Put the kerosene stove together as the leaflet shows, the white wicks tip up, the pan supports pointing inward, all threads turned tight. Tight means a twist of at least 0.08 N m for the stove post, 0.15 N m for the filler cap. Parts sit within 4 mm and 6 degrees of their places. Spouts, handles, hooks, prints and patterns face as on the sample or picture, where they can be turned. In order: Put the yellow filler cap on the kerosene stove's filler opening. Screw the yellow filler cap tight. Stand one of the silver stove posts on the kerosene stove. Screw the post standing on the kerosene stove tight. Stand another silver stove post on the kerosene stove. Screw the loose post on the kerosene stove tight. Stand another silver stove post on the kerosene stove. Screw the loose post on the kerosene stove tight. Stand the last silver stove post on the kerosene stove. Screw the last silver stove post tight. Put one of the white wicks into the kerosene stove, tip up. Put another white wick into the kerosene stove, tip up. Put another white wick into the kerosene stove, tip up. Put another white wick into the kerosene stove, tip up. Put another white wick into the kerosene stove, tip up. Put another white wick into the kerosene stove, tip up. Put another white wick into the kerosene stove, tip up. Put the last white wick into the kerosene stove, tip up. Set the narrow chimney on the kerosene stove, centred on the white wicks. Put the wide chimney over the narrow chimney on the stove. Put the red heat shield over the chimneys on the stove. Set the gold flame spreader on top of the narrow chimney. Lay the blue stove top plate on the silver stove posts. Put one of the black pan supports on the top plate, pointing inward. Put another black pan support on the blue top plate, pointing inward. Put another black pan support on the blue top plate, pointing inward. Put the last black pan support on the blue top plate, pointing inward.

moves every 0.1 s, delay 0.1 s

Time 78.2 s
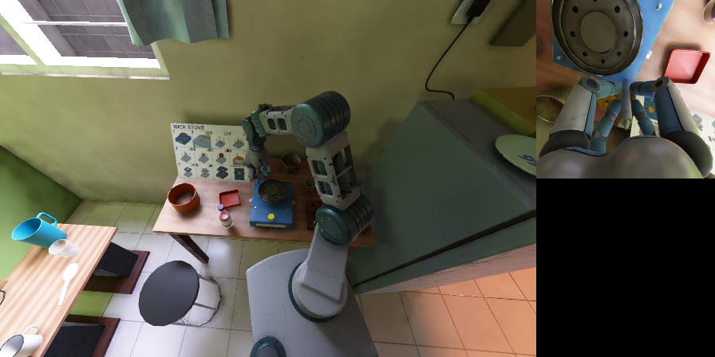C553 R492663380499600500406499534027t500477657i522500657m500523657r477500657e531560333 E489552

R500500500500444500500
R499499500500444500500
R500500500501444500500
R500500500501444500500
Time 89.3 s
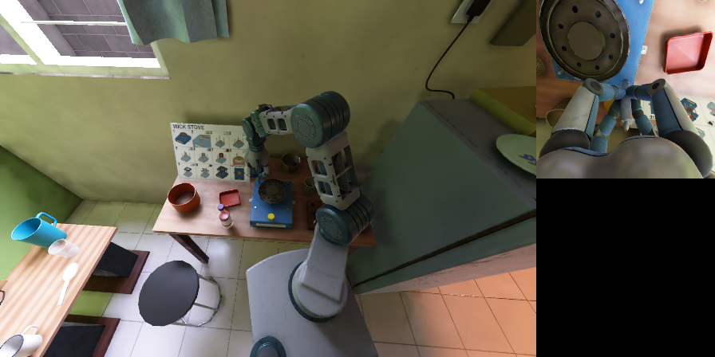C553 R492664380500600500422500562008t500486654i514500655m500514655r487500654e531560333 E489552

hold
hold
Ri470501478m501470477r525501483
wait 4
Rt500509495i483500490m501483490r513500492
Rt500501500i499500500m500500501r499500500
Rt500498500i502500500m500502500r498500500
R500500500t500498500i502500500m500502500r498500500
Rm500501499
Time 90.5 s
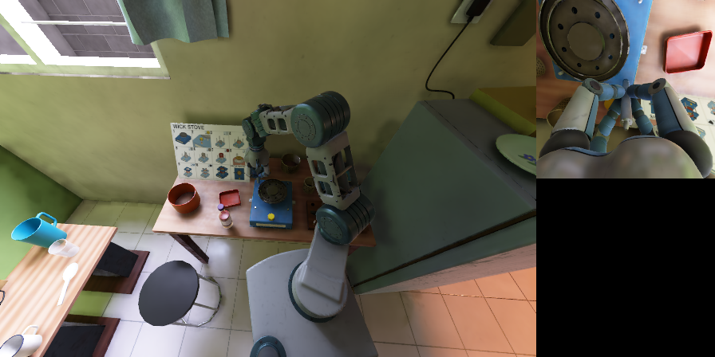C553 R492663380500600500422500563013t500484655i517500655m500516655r484500655e531560333 E489552

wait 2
R500498500
R500493500
R500484500
R500473500
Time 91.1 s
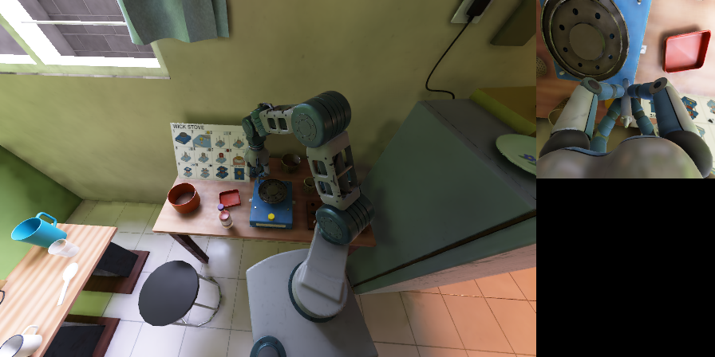C553 R492662380500600500423500563014t500483655i517500655m500517655r484500654e531560333 E489552

R500463500
R502462499500498500500
R506468497500496499500
R516478494500490499500t500499500i501500500m500502500r499500500
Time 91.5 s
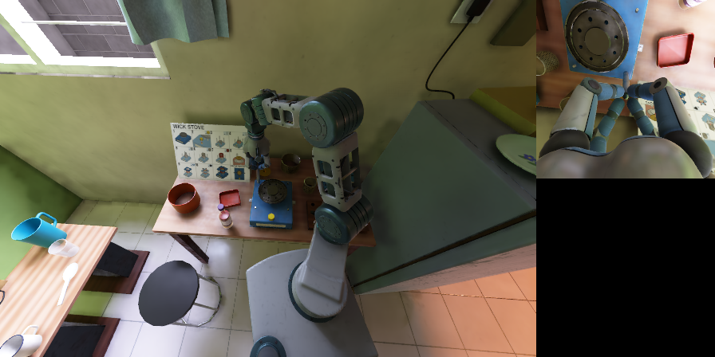C553 R492647380499600500422499562014t500483655i517500655m500517655r484500654e535556329 E489552

R529486489500483500500t500496502i503500502m500504502r496500502
R542493485499477500500t500495502i505500502m500505502r495500502
R548497482499473500500t500495502m500504502r495500502
R550501481500471499500m500503501r496500502
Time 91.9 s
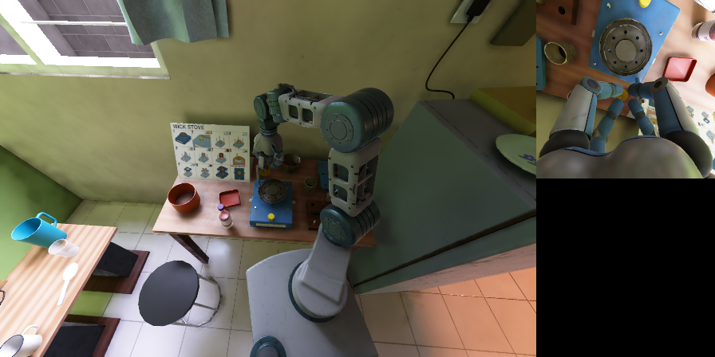C553 R506642375500600500408500539022t500480656i520500657m500520656r481500656e544552322 E489552

R552502480500471499500t500498501i502500501m500502501
R552503481499471500500
R551504481499471500500
R551506481500471499500
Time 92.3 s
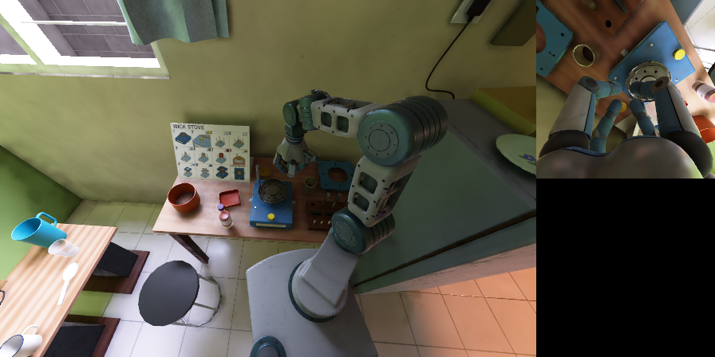C553 R528643367499600500400499497026t500477657i522500658m500522657r478500657e558550310 E489552

R551507481500471499500
R551509481500471499500
R551511481500471499500
R547515482500472500500
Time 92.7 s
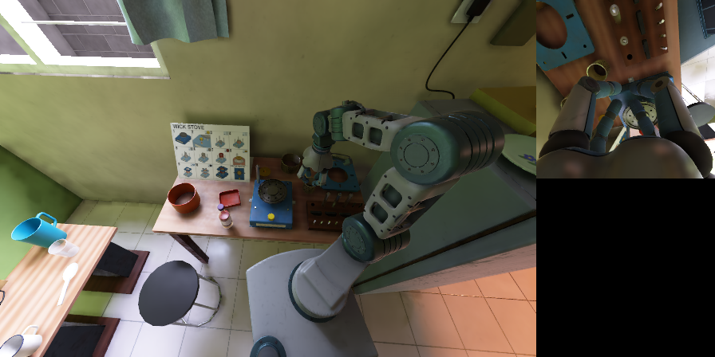C553 R549646359500600500410500456027t500477657i523500658m500523657r478500657e568548299 E489552

R542519485499473500500
R532525488500477499500
R519530493500483499500
R509534497500490499500
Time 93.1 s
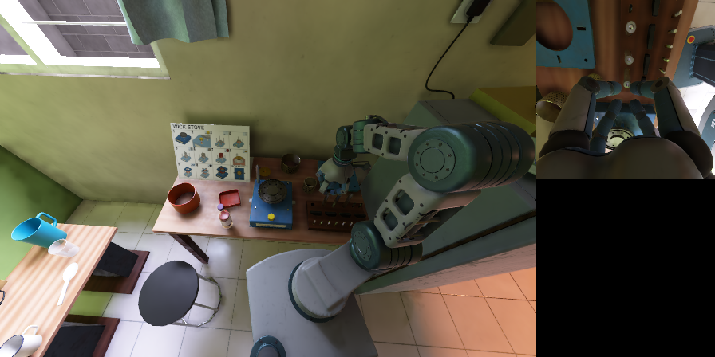C553 R565656354500600500431500428027t500477657i523500658m500523657r478500657e573549295 E489552

R503537499e500508523
R500532500e500508521
R500523499e499506516
R499513501
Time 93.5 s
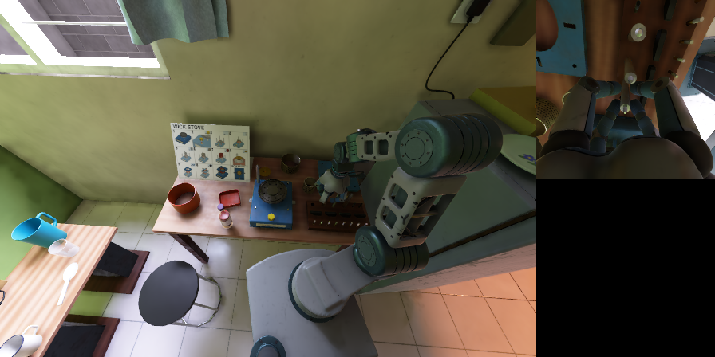C553 R567670353501600500436500424027t500477657i523500658m500523657r478500657e573552304 E489552

hold
R500500500
hold
hold
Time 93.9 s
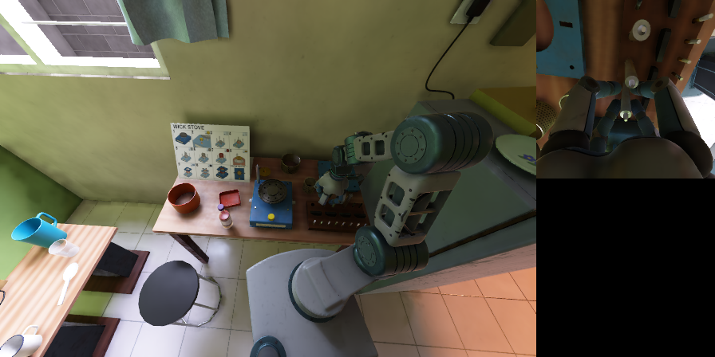C553 R567672353501600500435500424027t500477657i523500658m500523657r478500657e573552306 E489552

R500504500t500505500i495500500m500495500r505500500
R500508500
R499509500t500505500i494500500m500495500r505500500
R499507500t500505500i494500500m500495500r505500500
R500504500t500505500i494500500m500495500r505500500
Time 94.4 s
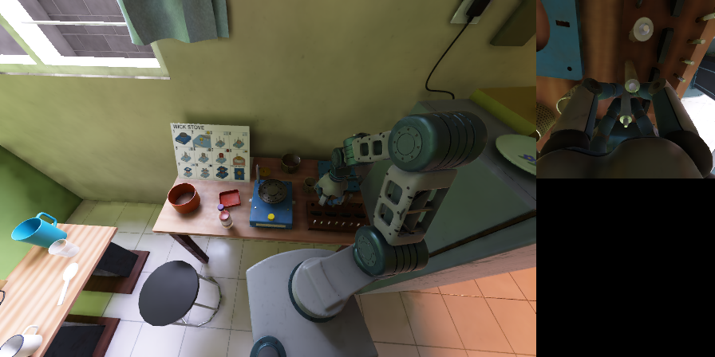C553 R567675353501600500435500424018t500482657i518500658m500518657r482500658e573553308 E489552

Rt500505500i494500500m500495500r505500500
Rt500503498i494500497m500495497r505500497
Rt500510494i484500490m500484491r516500491
Rt500517489i474500482m500474483r526500483
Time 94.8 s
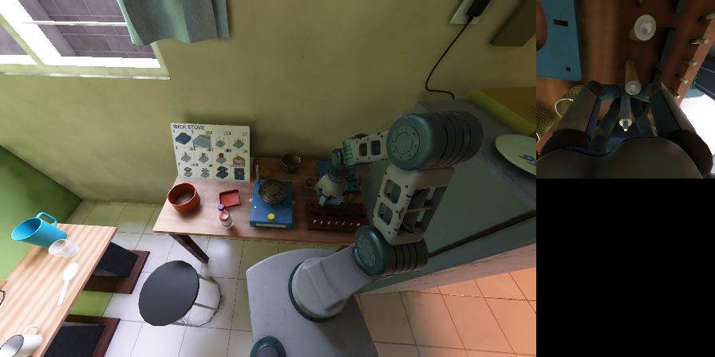C553 R567675353501600500435500424012t500485658i515500659m500516658r484500658e573553309 E489552

R500497500t500519489i471500480m500472481r529500481
R500490500t500518489i472500481
R499483500500499501500t500517490
R497473499500495501500
